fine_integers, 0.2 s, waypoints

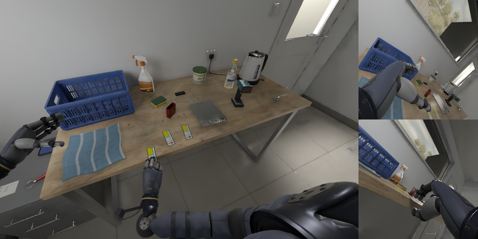R 467 -39 2, 80 -33 -50, 46 -19 87, 27, tips 15 26 125, 24 67 125, 6 67 125, -10 40 66, -21 39 59. L 563 216 251, 12 -99 -10, -97 -9 -21, 96, tips 15 12 123, 21 -106 124, 4 -106 125, -13 -107 122, -28 -104 102. Camera 126 -31 591, 67 -28 -69, -38 -92 0
46740,-3924,218,18097,12051,7009,2653,1471,2563,12451,2359,6689,12541,595,6744,12541,-999,4040,6641,-2108,3873,5921,56321,21563,25115,12737,-13927,13831,9600,1500,1195,12310,2112,-10563,12425,396,-10616,12531,-1257,-10692,12153,-2814,-10436,10223

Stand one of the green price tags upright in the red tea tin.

46926,-4001,203,17939,12302,7045,1756,1471,3063,12451,2359,6189,12541,595,6244,12541,-1007,4062,6638,-2076,3873,5921,56313,21533,25118,12734,-13934,13827,9600,1500,1195,12310,2112,-10563,12425,396,-10616,12531,-1257,-10692,12153,-2814,-10436,10223
